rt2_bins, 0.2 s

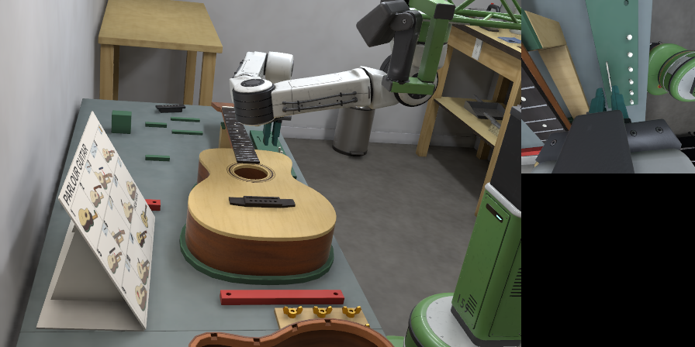R 573 -306 946, 0 0 -100, -100 -2 0, 15. Base. Camera 969 1390 1624, -20 -89 -41, -98 16 12

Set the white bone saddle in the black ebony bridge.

0 127 125 117 128 127 125 214 128 128 128
